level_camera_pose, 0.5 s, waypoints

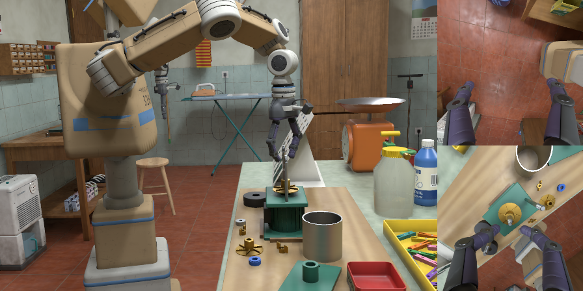R 160 249 1115, 0 100 0, -78 0 -63, 35, tips 0 -26 146, 0 26 147. L -270 239 2062, 0 100 0, 15 0 -99, 126, tips 0 75 146, 0 -74 147. Base. Camera 470, -1 19 98, 100 5 0
R540562529500600500422500437035t500500500i500500500 L432560766500600500515500401126t500500500i500500500 B500500500

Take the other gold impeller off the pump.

R540573529500600500422500437035 L432560765
